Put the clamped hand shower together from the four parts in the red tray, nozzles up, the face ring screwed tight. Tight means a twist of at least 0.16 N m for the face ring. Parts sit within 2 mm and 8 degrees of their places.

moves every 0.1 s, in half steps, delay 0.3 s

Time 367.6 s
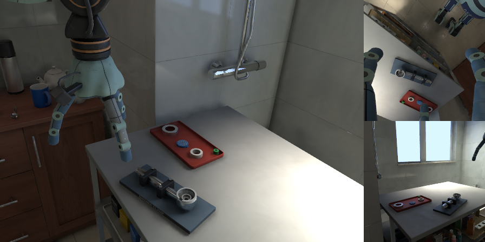C529 R466578367499600500431500572142t500418647i571541647m429541647e383510346

hold
B505502500
B517505500
B531510500
B544514500
B550516500
B550516500
B541513500
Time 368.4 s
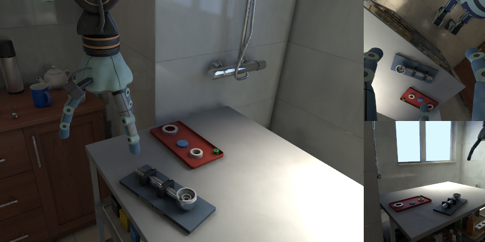C529 R469577372500600500431499572142t500418647i571541647m429541647e386510352

B529509500
B512504500
hold
hold
hold
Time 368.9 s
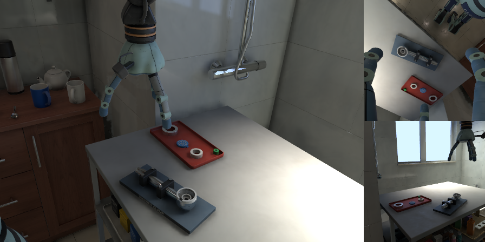C529 R482578396499600500431500572142t500418647i571541647m429541647e398510373

hold
hold
hold
hold
hold
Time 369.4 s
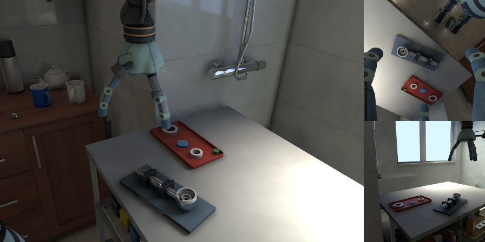C529 R481578395499600500431500572142t500418647i571541647m429541647e398510373

hold
hold
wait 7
R507508508500504500500t500504500i496498500m504498500
R514516518501508498500t500512500i490494500m510494500
R524528529501512498500i490494500m510494500
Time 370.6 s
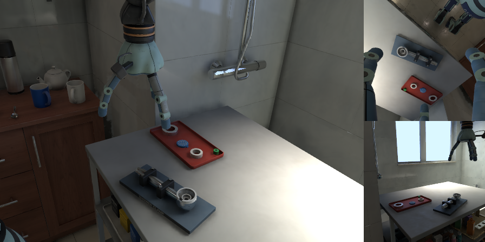C529 R481578395499600500431500572142t500418647i571541647m429541647e398510374

R532536540500516500500t500510499i491495499m509495499
R542548551500518500500t500506500i491495500m509495500
R549556559501522498500t500505500i490495500m510495500
R552560563501522498500t500505500i490494500m510494500
R551560564503522499500t500507500i490494500m510494500
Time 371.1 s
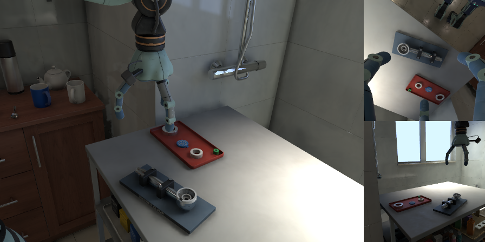C529 R487584402500600500439500579119t500432647i558534647m442534647e404511375

R553562565503522499500t500508500i490494500m510494500
R553562565501522498500t500508500i490494499m510494499
R553564565501524498500t500508500i490494495m510494495
R551562564503524499500t500508500i490494491m510494491
R554562563503522499500t500509500i488493487m512493487
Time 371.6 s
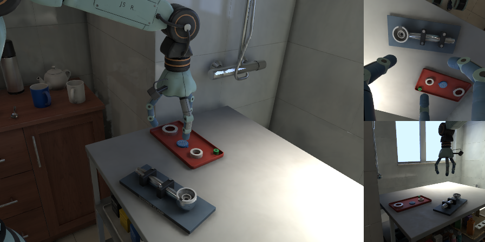C529 R501601419500600500456500590090t500442647i543525647m457525647e423516383

R552560563501522498500t500511496i490494490m510494490
R552560563501522498500t500512492i490495495m510495495
R553562565503522499500t500512489i491495499m509495499
R554562563503522499500t500512490i495497500m505497500
R552562563501524498500t500510494i495497500m505497500
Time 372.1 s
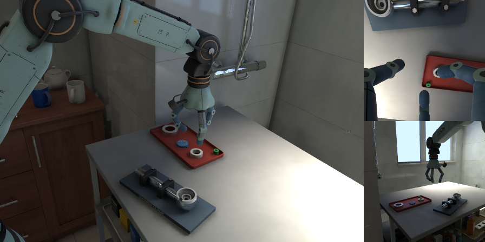C529 R515617436500600499477501597053t500457645i526515633m474515633e441529395

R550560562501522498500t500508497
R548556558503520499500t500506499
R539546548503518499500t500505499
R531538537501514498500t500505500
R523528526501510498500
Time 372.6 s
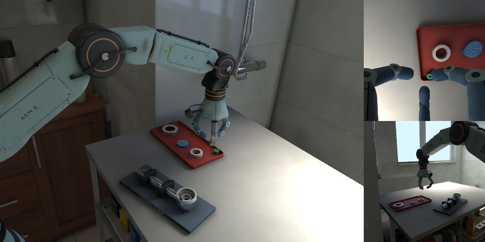C529 R529634453499600499497501600030t500474633i518510633m482511633e457550407

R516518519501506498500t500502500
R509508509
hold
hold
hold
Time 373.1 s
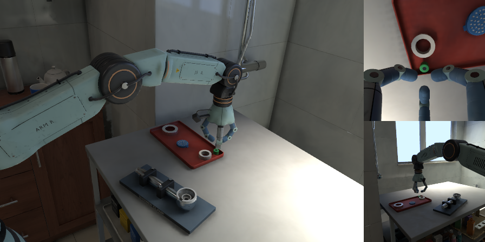C529 R536641461500600499507501600025t500479633i518510633m483510633e464568414

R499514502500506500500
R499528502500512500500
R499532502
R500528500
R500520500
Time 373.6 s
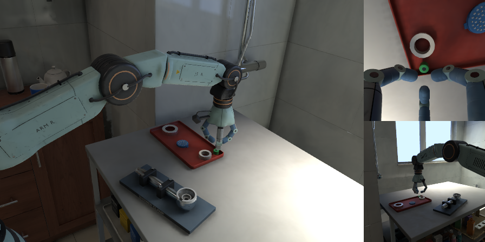C529 R536644461500600500510500599025t500480633i518510633m483510633e464569414

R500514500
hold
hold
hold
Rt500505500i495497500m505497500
